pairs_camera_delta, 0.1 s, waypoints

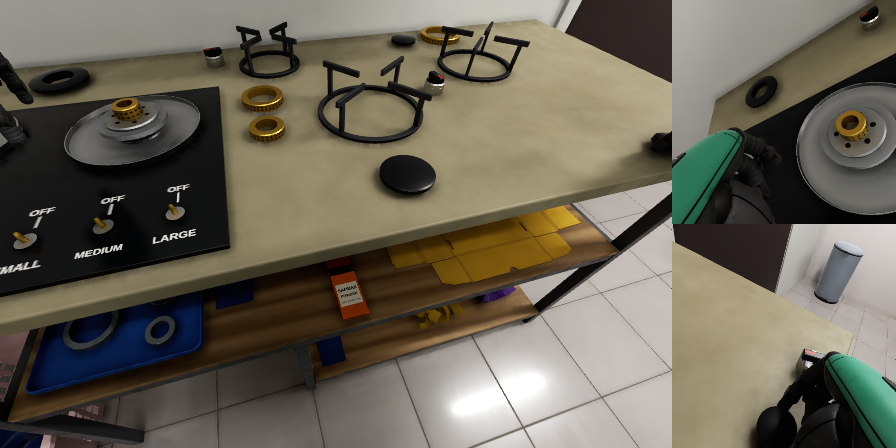R 528 -133 464, -15 35 92, 90 -33 28, 21, tips 15 20 124, 16 68 125, 6 44 64, -9 41 58, -21 40 52. L -372 -131 347, 2 63 78, 49 67 -56, 60, tips 15 4 124, 15 -99 125, 6 -44 74, -10 -40 66, -22 -40 59. Base. Camera 286, 1 -64 -77

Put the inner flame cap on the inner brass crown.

R: position x=+0 y=-11 z=-13 rotation rx=-0.4 ry=-0.2 rz=-0.4 grip=-14 thumb thumb_x=+2 thumb_y=+12 thumb_z=-2 index index_x=+1 index_y=-10 index_z=-3 middle middle_x=+0 middle_y=+1 middle_z=-2 ring ring_x=-1 ring_y=+1 ring_z=-1 little little_x=+0 little_y=+0 little_z=+0 | L: position x=+37 y=-28 z=+24 rotation rx=+1.8 ry=+3.8 rz=+0.3 grip=+2 thumb thumb_x=+0 thumb_y=+2 thumb_z=+0 index index_x=+0 index_y=+0 index_z=+0 middle middle_x=+0 middle_y=+0 middle_z=+0 ring ring_x=+0 ring_y=+1 ring_z=+0 little little_x=+0 little_y=+0 little_z=-1 | base forward=+0 left=+0 turn_left=+0.0
